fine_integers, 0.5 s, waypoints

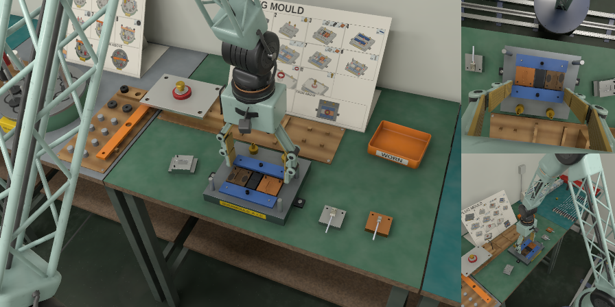R 627 -118 836, 0 0 -100, -1 100 0, 139. Base. Camera -55 -458 1672, 60 36 -72, 44 -90 -9
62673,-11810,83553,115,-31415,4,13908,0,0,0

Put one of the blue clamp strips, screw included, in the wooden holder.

64952,-11144,90895,109,-31422,-1,13034,7,-17,0
